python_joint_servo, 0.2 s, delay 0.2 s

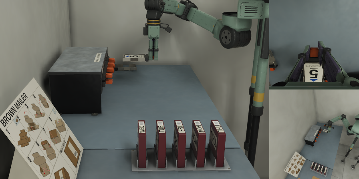R joints 47 102 -71 121 -70 99 -116, 597 107 144, 0 1 -100, -24 97 1, 23. Torso joints 617. Base. Camera 264 1783 549, 23 -92 -32, -97 -24 0
arm.servo_j([0.819, 1.780, -1.247, 2.115, -1.219, 1.725, -2.031])
arm.gripper.move(0.023)
torso.move(0.617)
base.move(0.000, 0.000, 0.000)

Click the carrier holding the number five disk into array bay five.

arm.servo_j([0.781, 1.820, -1.314, 1.949, -1.258, 1.703, -2.185])
arm.gripper.move(0.012)
torso.move(0.619)
